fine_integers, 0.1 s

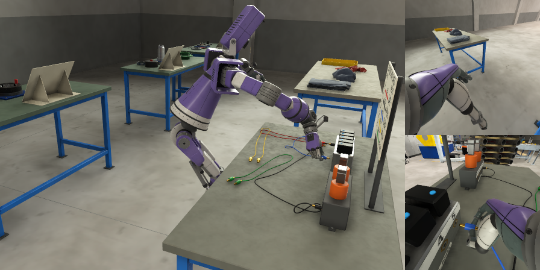R 475 -529 38, 46 -18 -87, -53 -84 -10, 3, tips 18 33 106, 19 58 108, 7 45 63, -11 43 56. L 438 412 179, 35 -35 -87, -71 -70 0, 96, tips 15 12 123, 21 -106 124, 4 -106 125, -13 -107 122. Base. Camera -316 -2019 739, 13 93 -35, 99 -12 3
47528,-52906,3824,28663,-8654,7910,344,1798,3333,10622,1946,5838,10772,655,4516,6267,-1078,4296,5569,43823,41239,17918,26378,-10981,7030,9600,1506,1202,12308,2110,-10570,12422,399,-10624,12529,-1253,-10686,12156,0,0,0

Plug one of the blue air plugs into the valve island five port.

47806,-53131,3827,28646,-8818,7987,0,1864,3956,10300,2039,4994,10326,656,4517,6288,-1080,4299,5562,43841,41210,17904,26378,-10981,7031,9600,1503,1201,12308,2110,-10570,12422,399,-10624,12529,-1254,-10686,12156,1,-10,-1
